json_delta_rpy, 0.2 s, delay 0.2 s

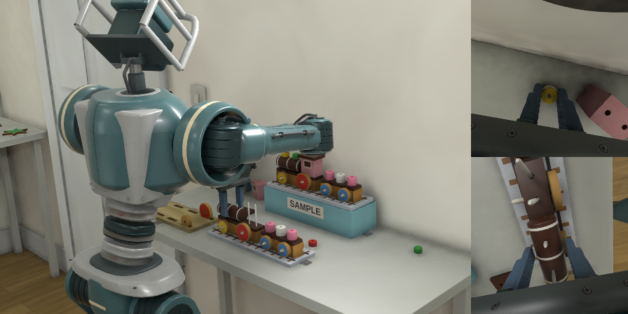R 361 46 78, -2 0 -100, -99 10 2, 47. L 646 254 21, 22 -2 -98, -10 -99 0, 23. Base. Camera -914 -1175 762, 70 66 -29, 67 -74 -6

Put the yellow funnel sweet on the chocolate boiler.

{"right": {"position": {"x": -0.2, "y": -2.0, "z": 31.8}}, "left": {"position": {"x": -28.8, "y": -19.6, "z": 15.1}, "grip": 0.19}}
